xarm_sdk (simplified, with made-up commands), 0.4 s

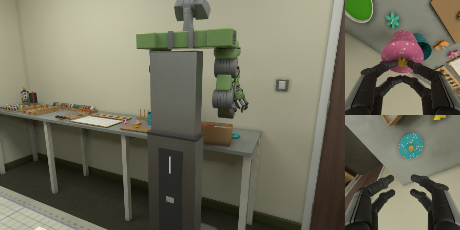R 515 -203 213, 33 -18 -93, 48 88 0, 35, tips 19 -25 146, 18 26 146, -18 25 147, -18 -25 147. L 577 471 226, 27 23 -93, -67 74 -1, 19, tips 18 17 146, 18 -18 146, -18 -5 142, -18 5 142. Base. Camera -1165 -515 544, 87 44 -22, 45 -89 0
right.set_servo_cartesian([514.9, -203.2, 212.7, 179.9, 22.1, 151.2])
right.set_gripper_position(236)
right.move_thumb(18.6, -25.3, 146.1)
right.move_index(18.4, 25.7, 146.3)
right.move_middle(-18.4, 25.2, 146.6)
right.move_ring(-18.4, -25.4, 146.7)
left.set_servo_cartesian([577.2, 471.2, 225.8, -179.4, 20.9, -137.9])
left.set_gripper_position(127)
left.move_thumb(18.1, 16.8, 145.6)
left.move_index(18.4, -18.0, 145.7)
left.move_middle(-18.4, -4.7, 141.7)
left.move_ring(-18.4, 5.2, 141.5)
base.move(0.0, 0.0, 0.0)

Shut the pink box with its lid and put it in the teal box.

right.set_servo_cartesian([514.7, -203.6, 212.5, 179.9, 22.0, 151.1])
right.set_gripper_position(237)
right.move_thumb(18.7, -25.4, 146.1)
right.move_index(18.4, 25.8, 146.3)
right.move_middle(-18.4, 25.0, 146.5)
right.move_ring(-18.4, -25.9, 146.6)
left.set_servo_cartesian([583.5, 484.1, 225.6, -179.4, 21.6, -137.9])
left.set_gripper_position(29)
left.move_thumb(18.1, -9.2, 132.6)
left.move_index(18.4, 19.7, 124.8)
left.move_middle(-18.4, 18.1, 127.8)
left.move_ring(-18.4, -17.6, 127.6)
base.move(-0.1, 0.0, 0.0)
